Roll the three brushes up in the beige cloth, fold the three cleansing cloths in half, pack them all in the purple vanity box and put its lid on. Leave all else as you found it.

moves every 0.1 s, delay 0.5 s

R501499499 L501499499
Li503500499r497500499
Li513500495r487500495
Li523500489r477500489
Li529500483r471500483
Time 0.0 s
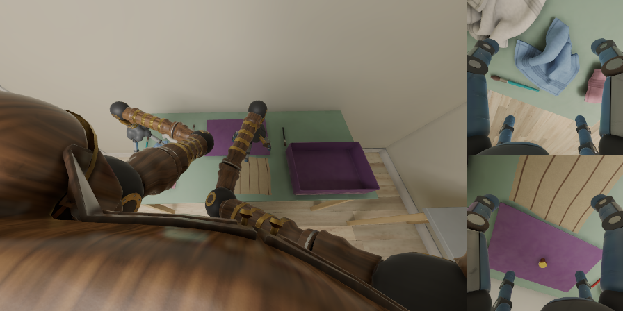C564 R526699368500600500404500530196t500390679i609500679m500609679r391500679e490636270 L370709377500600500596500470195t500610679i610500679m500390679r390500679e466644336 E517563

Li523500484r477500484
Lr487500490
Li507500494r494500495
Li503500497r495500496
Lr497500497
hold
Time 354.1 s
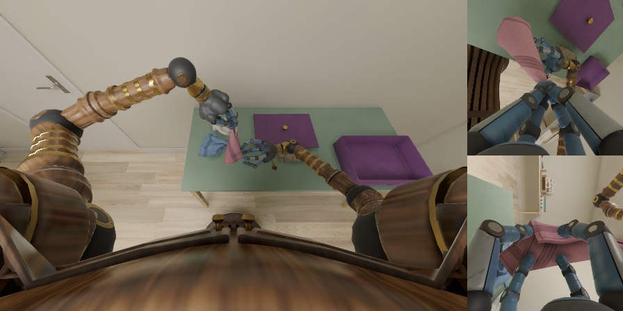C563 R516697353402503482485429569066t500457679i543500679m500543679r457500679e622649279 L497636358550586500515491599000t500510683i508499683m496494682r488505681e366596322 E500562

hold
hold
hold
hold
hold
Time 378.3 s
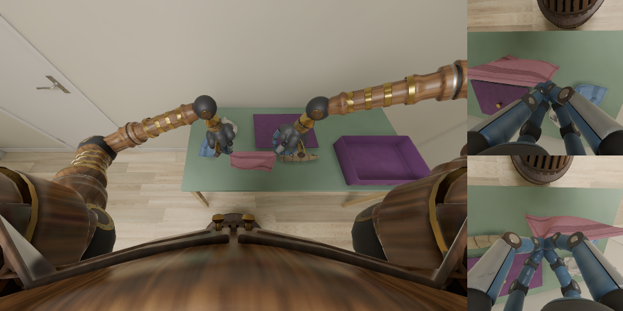C563 R556670344474596494431486571002t500488675i510498673m498509673r489499674e648539309 L494669344526596494431514429000t500510683i507498682m494495681r487506681e378622317 E500562

R504505499498499500500 L504505499498500500500
R504506499498500499500 L503506499498501500500
R504507499498500499500 L503507499498501500500
R504507500498499500500 L503508500498501500500
R503507501498499500500 L503508501498500500500
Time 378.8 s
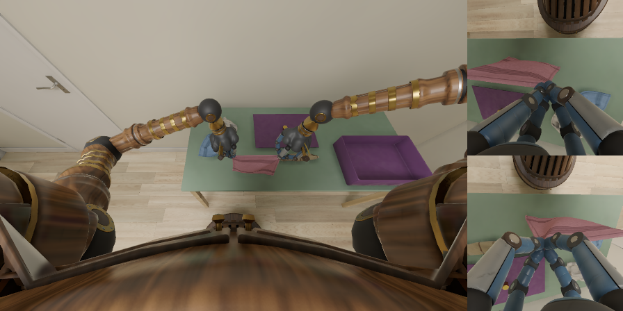C563 R560672340474596491430488570002t500488675i510498673m498509673r489499674e650540306 L498670340526596491430512429000t500510683i507498682m494495681r487506681e381624318 E500562

R503507501498499500500 L503507501498500500500
R502507501498500500500 L502507502498501500500
R502507502498500499500 L501507502498501500500
R500506504498499499500 L500507503498500500500e503498503
R499506505498499500500 L499507505498500500500
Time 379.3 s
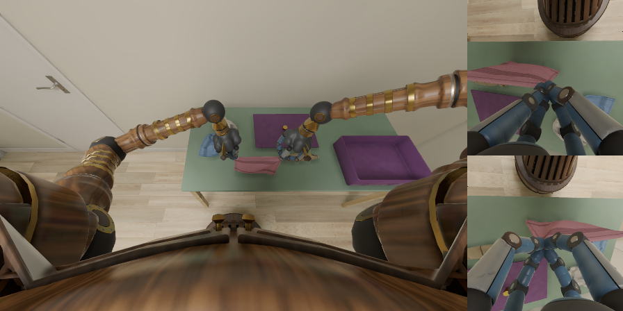C563 R562676340474596487429491570002t500488675i510498673m498509673r489499674e650544306 L500674341526596487429509430000t500510683i507498682m494495681r487506681e384626319 E500562

R499506507497499500500 L499506508497501500500
R500506509e492511511 L499506509497501500500
R499506511498500500500e491510512 L498506511498501500500
R499506511498500500500 L498506512498500500500
R499506512498499499500 L498506512498500500500
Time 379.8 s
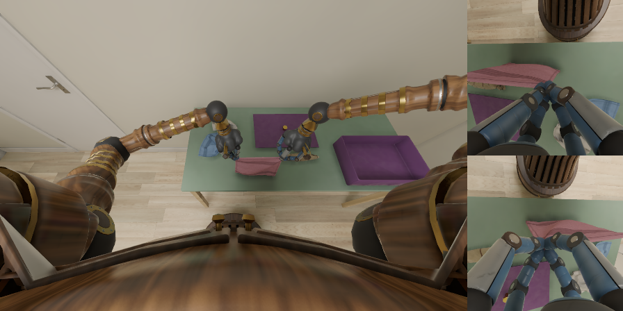C563 R564680342474595482428494569002t500488675i510498673m498509673r489499674e650549308 L502679342525595482429506430000t500510683i507498682m494495681r487506681e387627320 E500562

R499506513498499499500 L498507512498501500500
R499507513498499500500 L498507513
R499507512 L499508513499500500500
R499507512 L499508512e506497504
R499508512 L498508512e505496504
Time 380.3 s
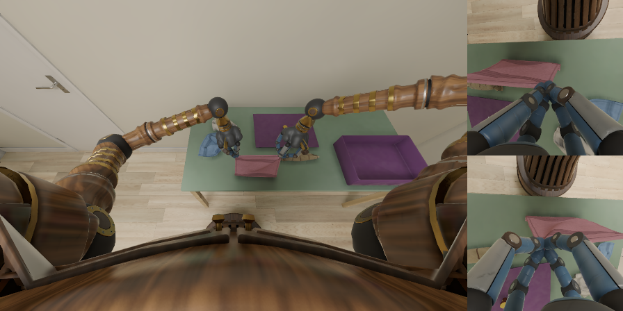C563 R564683347474594477428497569002t500488675i510498673m498509673r489499674e647553312 L502682348525594477428502431000t500510683i507498682m494495681r487506681e389626322 E500562

R499509512500500499500 L498509512
R499510512 L499510513
R499510513 L499510513
R500510514e491512509 L498510513
R499510514e490510510 L499510513
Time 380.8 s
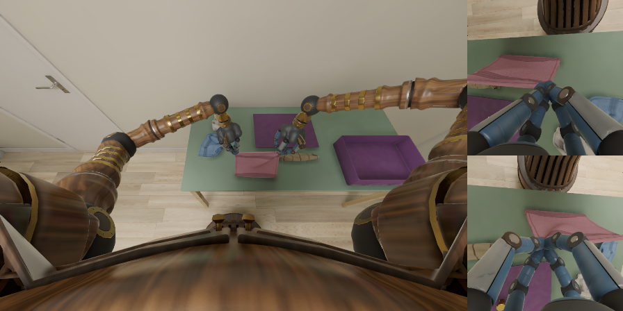C563 R563688354475593474427499568002t500488675i510498673m498509673r489499674e644560316 L502687355525593474427500432000t500510683i507498682m494495681r487506681e392626324 E500562

R499510514 L499510514
R499509514 L498510514
R499509513 L498510514
R499510512 L499510512e509496505
R500509512 L499509512
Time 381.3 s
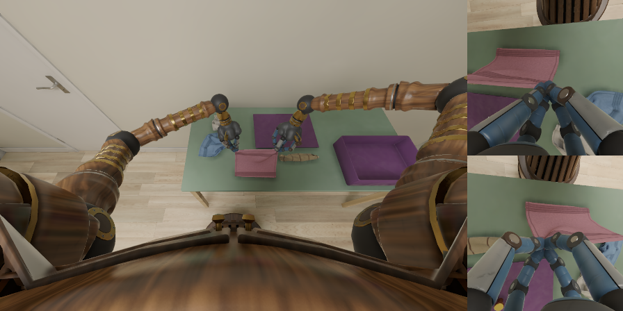C563 R564694362475593474427500568002t500488675i510498673m498509673r489499674e641566320 L502693363525593474427500432000t500510683i507498682m494495681r487506681e395626325 E500562

R499509513 L498509513
R499510513 L499510512
R499510513 L498510513
R499511513e486513510 L498511514
R499510514 L499511514
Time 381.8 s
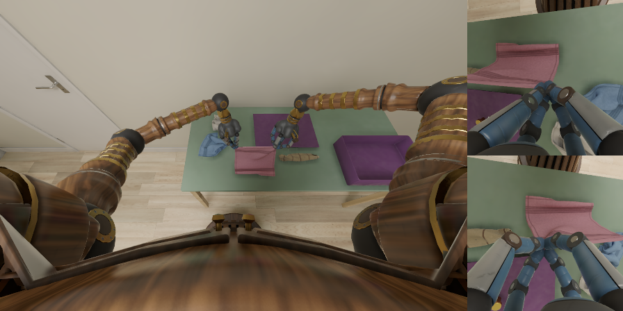C563 R563700370475593474426500568002t500488675i510498673m498509673r489499674e636572324 L502699370525593474427500432000t500510683i507498682m494495681r487506681e399626327 E500562

R499510514 L499511514
R499510513 L499511513
R499510512 L499510512
R499509511 L498509511
R499508510 L498508510
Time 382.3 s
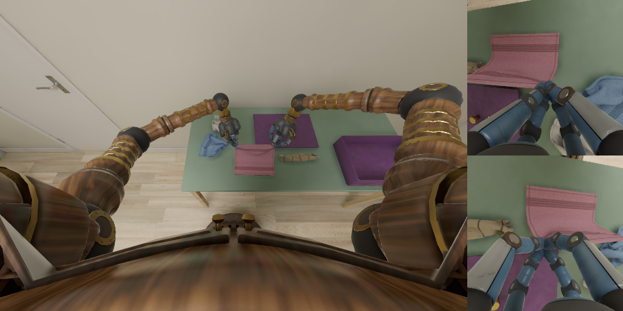C563 R564706377475593474427500568002t500488675i510498673m498509673r489499674e631579328 L502705378525593474427500432000t500510683i507498682m494495681r487506681e404626330 E500562

R499507509 L499507509
R499506507e488508506 L499505507
R500503505e490505505 L499503504
R499501502e493505503 L499502502
R499500500e494504503
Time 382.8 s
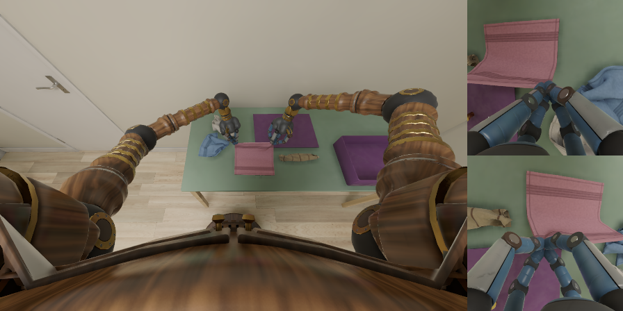C563 R563712385475593474427500568002t500488675i510498673m498509673r489499674e626585330 L502711386525593474427500432000t500510683i507498682m494495681r487506681e411626332 E500562

hold
L498499499
hold
hold
hold
